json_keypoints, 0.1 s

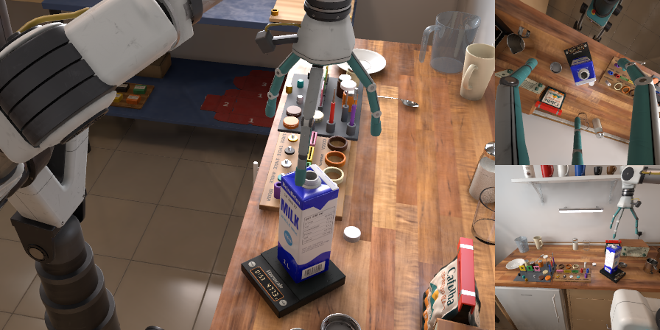R 524 5 1248, 0 1 -100, 0 100 1, 175, tips 0 -96 200, 83 48 200, -83 48 200. Base. Camera 640 -696 1770, -23 74 -63, 95 30 0
{"arm": {"points": [524.5, 3.9, 1367.7, 524.1, -92.5, 1246.8, 524.1, 102.4, 1248.6], "thumb": [0.0, -96.2, 199.6], "index": [83.2, 47.9, 199.6], "middle": [-83.2, 47.9, 199.6]}, "base": [0.0, 0.0, 0.000]}

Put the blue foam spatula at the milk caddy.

{"arm": {"points": [523.8, 9.3, 1367.6, 523.6, -87.6, 1247.1, 523.4, 107.3, 1248.0]}, "base": [-1.9, 27.8, 0.006]}
